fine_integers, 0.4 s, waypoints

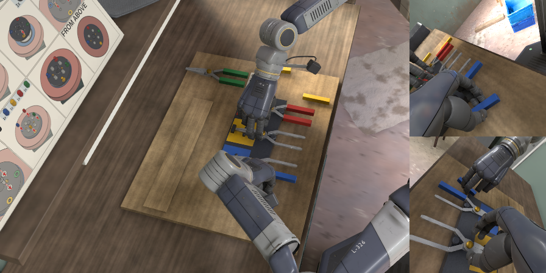R 462 -40 63, 0 -1 -100, 17 99 -1, 28, tips 15 26 125, 24 69 126, 6 69 125, -10 40 66, -21 39 60. L 419 132 28, 0 0 -100, 35 94 0, 9, tips 15 -35 124, 24 -59 125, 7 -59 126, -10 -40 62, -21 -40 56. Base. Camera 267 815 1094, 24 -59 -77, -95 -32 -5
46180,-4049,6277,-2656,-31296,130,2845,1514,2551,12455,2377,6910,12562,589,6882,12543,-950,4041,6578,-2130,3926,5958,41938,13226,2825,-5635,-30852,-43,924,1520,-3490,12418,2382,-5943,12518,654,-5884,12566,-970,-4021,6193,-2069,-3958,5560,0,0,0

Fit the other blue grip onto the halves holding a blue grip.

46254,-4530,6769,-2517,-31303,134,2284,1517,2783,12404,2381,6561,12562,590,6611,12547,-951,4044,6581,-2109,3928,5970,41938,13240,3049,-5637,-30850,-44,0,1680,-4993,11911,2260,-5243,12317,619,-5069,12264,-965,-4067,5766,-2070,-3981,5321,-4,5,-1
